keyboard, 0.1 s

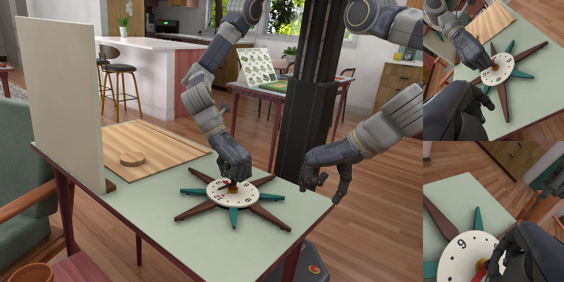R 83 389 698, 0 100 0, 86 0 -51, 0, tips 17 40 106, 19 50 107, 7 44 68, -10 41 60, -22 40 55. L 250 320 553, 0 100 0, 81 0 -58, 35, tips 15 -12 124, 15 -81 126, 7 -44 75, -10 -40 66, -22 -39 60. Base. Camera 1217, 2 37 93, 100 -6 0

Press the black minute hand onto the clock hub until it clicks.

R> f1 little 0 1 0 L> x1
